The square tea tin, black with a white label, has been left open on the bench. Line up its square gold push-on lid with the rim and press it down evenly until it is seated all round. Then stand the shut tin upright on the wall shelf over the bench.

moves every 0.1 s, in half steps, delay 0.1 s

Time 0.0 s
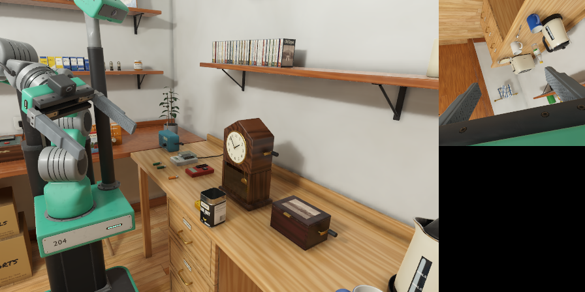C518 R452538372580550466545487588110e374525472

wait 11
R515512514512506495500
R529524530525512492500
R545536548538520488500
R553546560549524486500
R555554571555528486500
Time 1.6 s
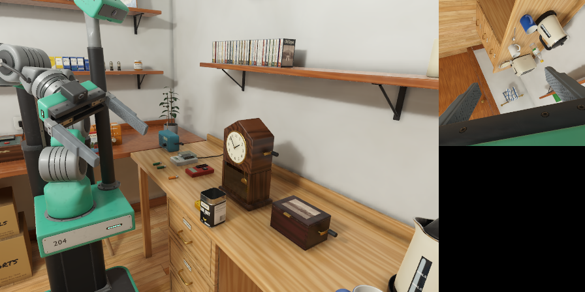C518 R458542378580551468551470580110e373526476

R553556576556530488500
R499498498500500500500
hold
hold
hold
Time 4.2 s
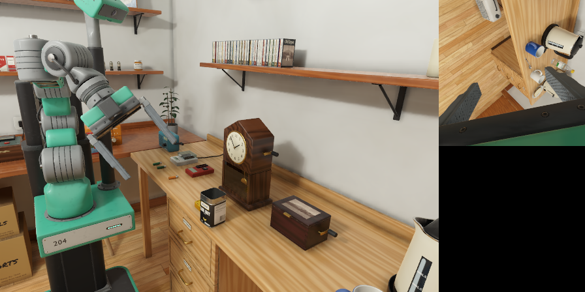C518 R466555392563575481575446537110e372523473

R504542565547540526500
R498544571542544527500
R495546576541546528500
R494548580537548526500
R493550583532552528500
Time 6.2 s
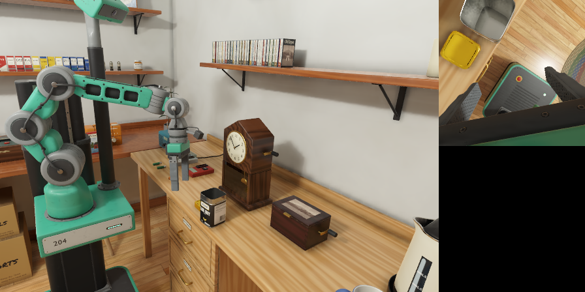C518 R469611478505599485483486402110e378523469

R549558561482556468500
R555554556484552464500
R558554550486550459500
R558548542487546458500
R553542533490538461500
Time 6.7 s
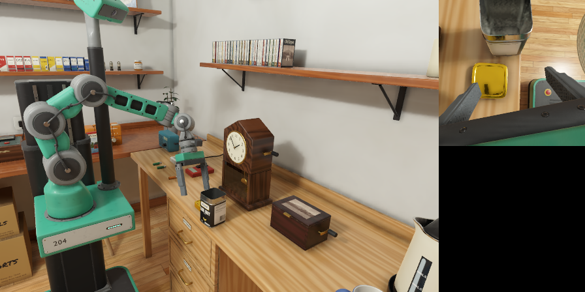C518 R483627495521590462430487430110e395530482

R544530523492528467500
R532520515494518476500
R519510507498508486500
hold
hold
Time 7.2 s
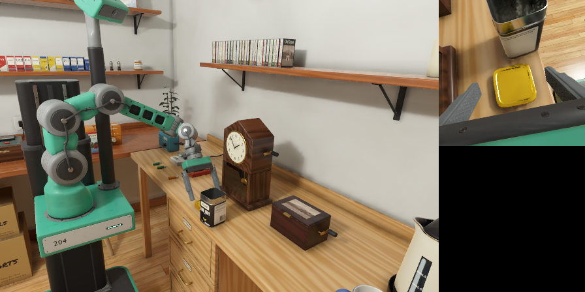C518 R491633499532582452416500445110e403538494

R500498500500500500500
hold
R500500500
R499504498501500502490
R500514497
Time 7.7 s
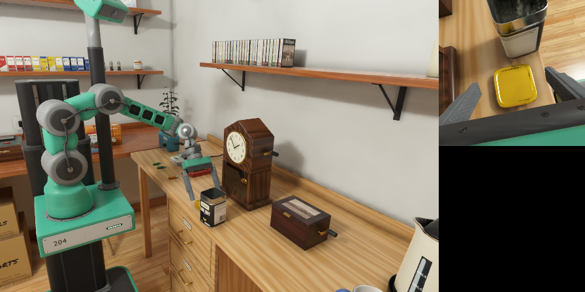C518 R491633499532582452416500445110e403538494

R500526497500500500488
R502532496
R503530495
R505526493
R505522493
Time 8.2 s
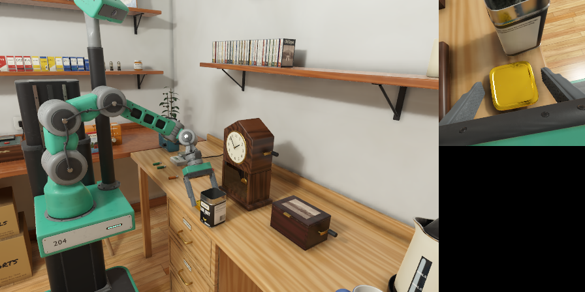C518 R492640498531582452416500445098e405540494

hold
R500504497
hold
R500500500500500500460
R500500500500500500460
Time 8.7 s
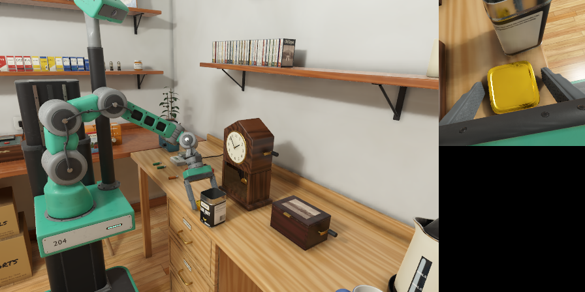C518 R492642498531582452416500445098e405541494

R500500500500500500460
R500500500500500500460
R500500500500500500460
R499500498500500500490
R499500498500500500490
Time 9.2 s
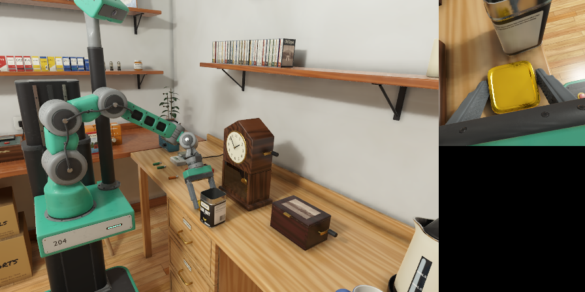C518 R492642498531582452416500445081e405542494

R500500500500500500490
hold
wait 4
R502480499500498500500e492498494
R502458496
R502434493500498500500
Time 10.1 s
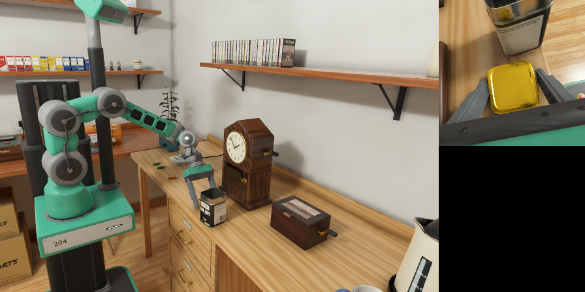C518 R492640497532582452417500445081e405541494

R502420493500498500500
R503410492498498501500
R504406489498496501500
R507406481
R509410468500496500500
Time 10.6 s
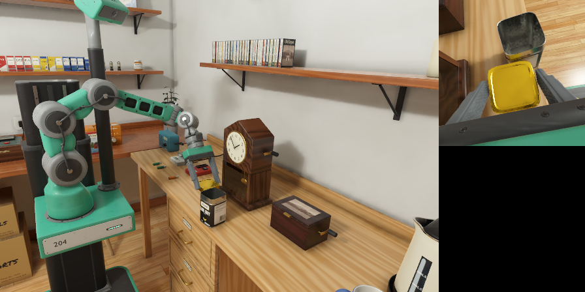C518 R493617495533582454419500442081e400534490

R516422451500494500500
R518436436498492501500
R520458429498492501500
R520480432499494498500
R515492444499496498500
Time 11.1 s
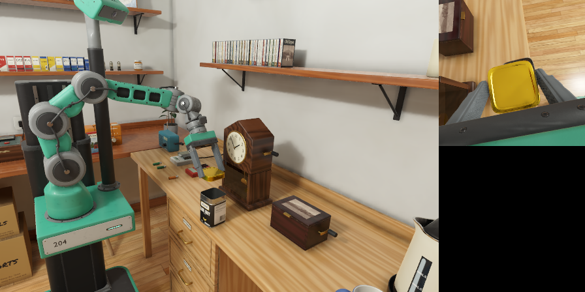C518 R497601480535582456422499437081e396527482

R511498461500496500500
R507500481
hold
hold
hold
R497518500497500497500
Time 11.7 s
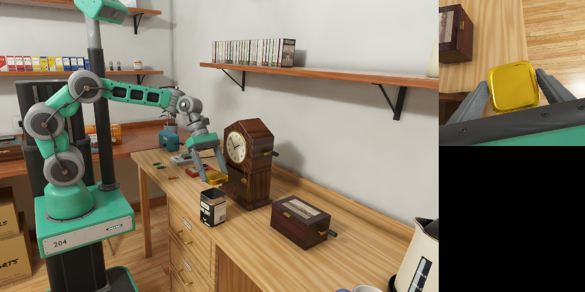C518 R500601473537582457424500435081e394526478

R496536501495502494500
R497542503495502494500
R498538501
R500534500499500498500
R500528500
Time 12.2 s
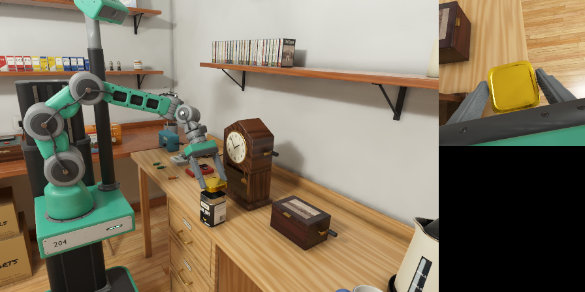C518 R499609474539580454423500436081e395528479

R500518500
hold
hold
hold
R498502501
R498504501
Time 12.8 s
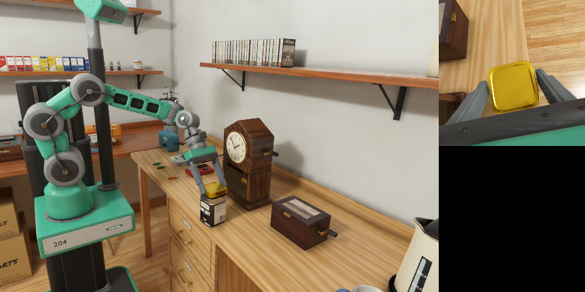C518 R499613473539579453423500436081e395529479

R500506500
R500506500501500502500
R500506500
R502504499
R503504497
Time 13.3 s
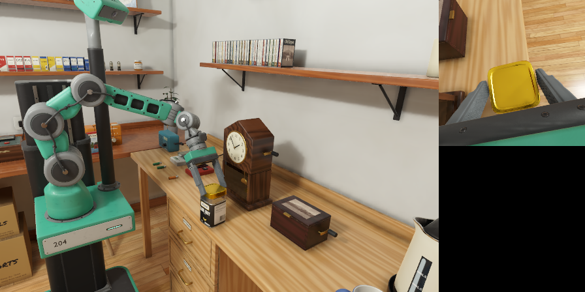C518 R499614474538580454423500436081e395529480

R502506499503500500500
R500508500504500502500
R497508500505500503500
R500510500504500505500
R500510500
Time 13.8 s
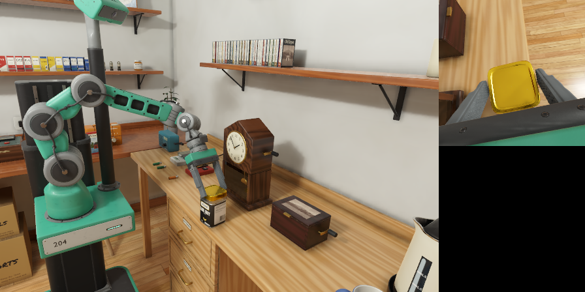C518 R499616473537581456423500436081e396529479

R500510500
R500508500
R500506500
R500510500
R500500500
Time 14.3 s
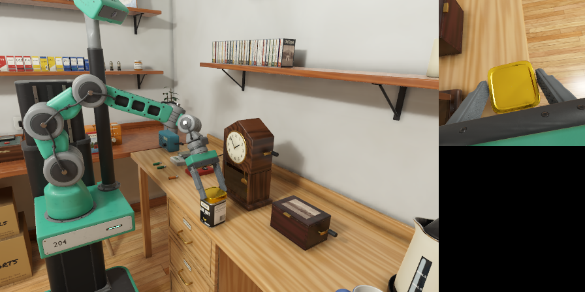C518 R499618473537582456423500436081e396530479

hold
hold
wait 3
R498506501
R498512501
R497518503
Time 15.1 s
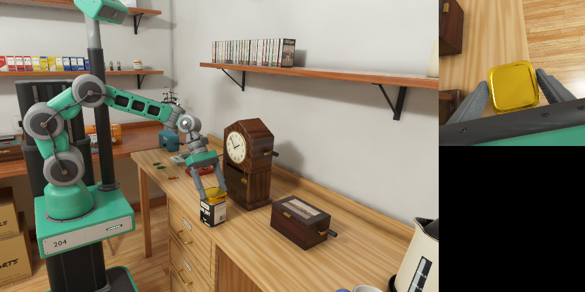C518 R499618473537582456423500436081e396530479

R497522503
R497526503
R497528503
hold
hold
R497530503503500503500
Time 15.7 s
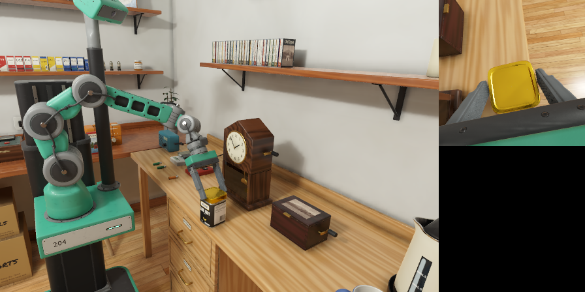C518 R499618473537581455423500436081e397530479

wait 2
R498516501
R500502500
R500492500
R500484500
R500482500
hold
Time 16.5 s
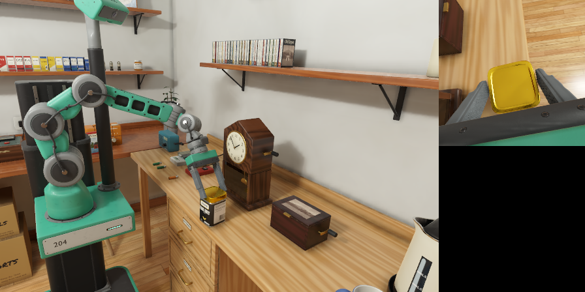C518 R499617474536582456423500436081e396529479

hold
hold
R500504497
R500510500
R500512500
R498508501500500500519
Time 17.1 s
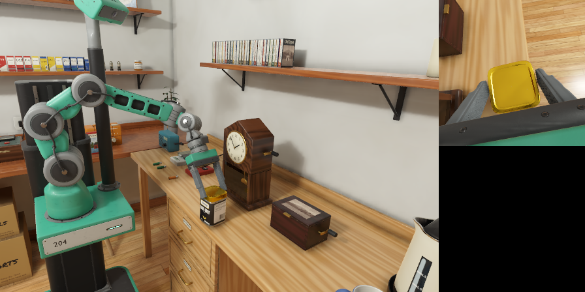C518 R499617473536582456423500436081e396529479

R500502500
hold
hold
hold
hold
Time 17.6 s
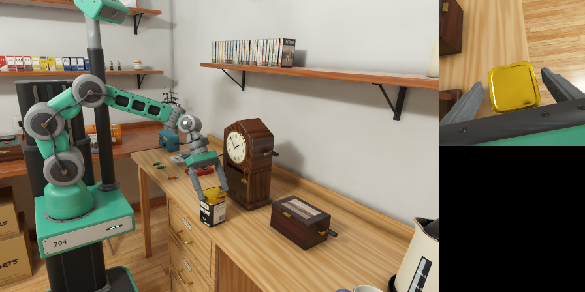C518 R499618473536582456423500436098e397530479

R500502500499500498500
R502506499493500495500
R502512496488500489500
R502520496481500485500
R503524495476500479500
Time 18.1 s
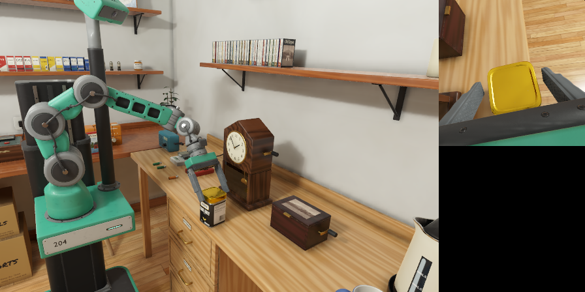C518 R500619473540578452423500436100e397530480

R505524496472500477500
R503524495470500475500
R505526493470498475500
R503526495470498475500
R503524495472500477500
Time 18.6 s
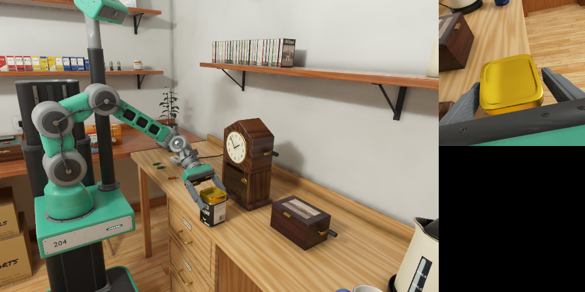C518 R501626472554553435423500436100e402538489

R503520497473500478500
R502516499480500483500
R499510498487500488500
R499504498492500494500
R500502500
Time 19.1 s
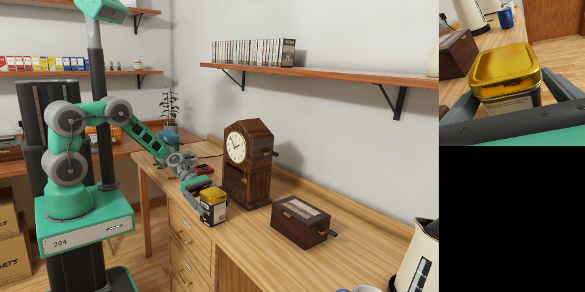C518 R501630471561532427423500436100e408550498

hold
R502500499500500500460
R502500499500500500460
R500500500500500500460
hold
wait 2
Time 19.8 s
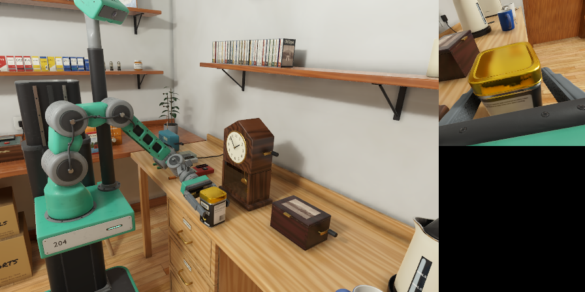C518 R501630471561531427423500436100e409551499

hold
R500500500500500500460
R500500500500500500460
R500500500500500500460
R500500500500500500490
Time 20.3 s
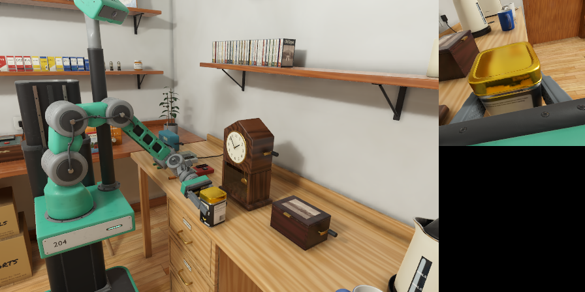C518 R501630471561531427423500436074e409551499

R500500500500500500490
R500500500500500500490
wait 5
R500498500
R500490500e497490497
R499476498e497478497
R499464498e497466497
R500454500e496458495
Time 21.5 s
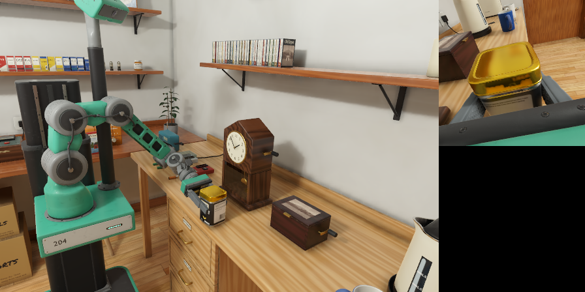C518 R501628471561531427423500436073e408549499

R501454502e497460497
R500462500e499464498
R500466500e499466498
R500468500e500468500
R498466501e499466498
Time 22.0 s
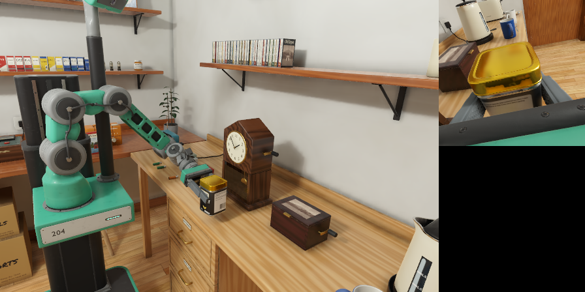C518 R501618471561531427423500436073e408539498

R500468500e500468500
R500468500e500468500
R500468500e500466500
R500464500e499464498
R500466500e499466498
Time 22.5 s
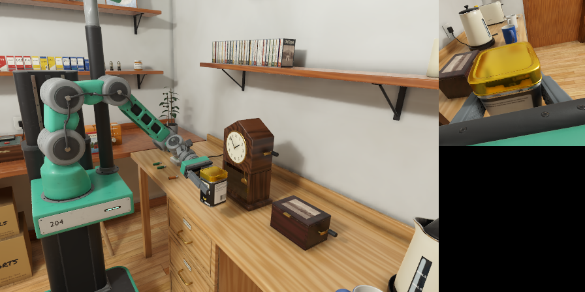C518 R501609471561531427423500436073e408531499

R500468500e499468498
R498470501e500470500
R497470500e500470500
R499468498e499468498
R500468500e502468499
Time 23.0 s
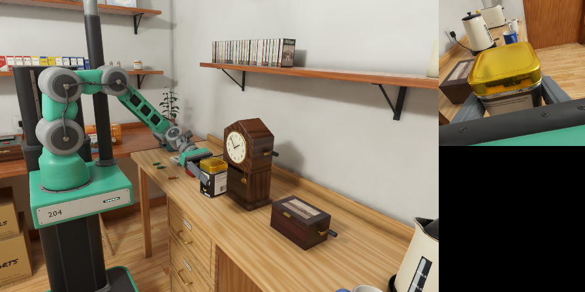C518 R501601471561531427423500436073e408522499

R500468500e500468500
R500468500e499468498
R500472500e500470500
R500470500e500470500
R500470500e500470500
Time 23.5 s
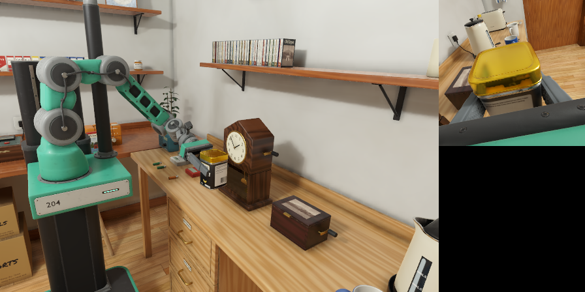C518 R501593471561531427423500436073e408514499

R500468500e499468498
R499470498e500470500
R498472501e500470500
R498480501e503476503
R500490500e504484502
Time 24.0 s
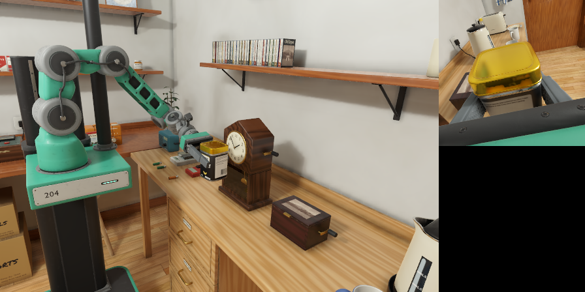C518 R501585471561531427423500436073e408506499

Re499494498
hold
hold
hold
R513478502500492500500
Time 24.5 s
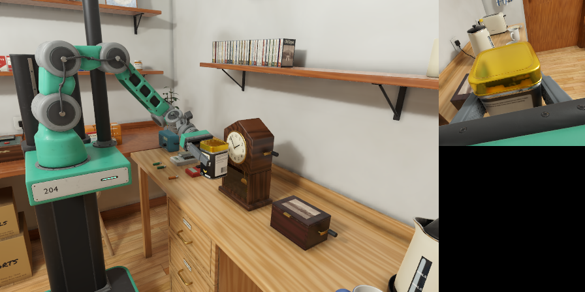C518 R501584471561531427423500436073e409505499

R528456505500484500500
R541430507500476500500
R546414510500472500500
R547400514502470499500
R544398517502472499500
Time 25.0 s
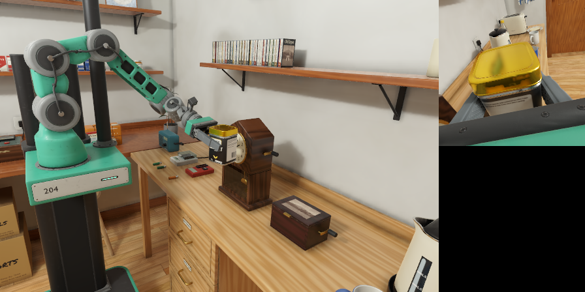C518 R511568473573531440436500423073e403495492

R544396520500472500500
R543394521500474500500
R541392522500474500500
R540394524500476500500
R539396527502476499500
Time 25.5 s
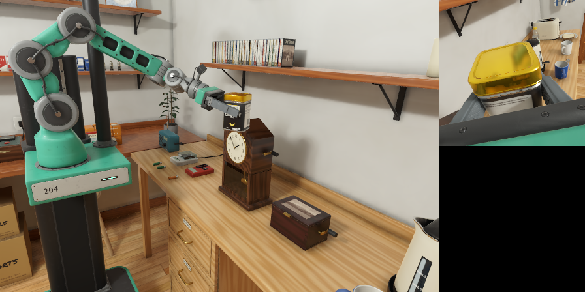C518 R521544478585531457455500411073e392482479

R539396529502476499500
R541394531499476498500
R542398532500476500500
R545402535500476500500
R547402538502478499500
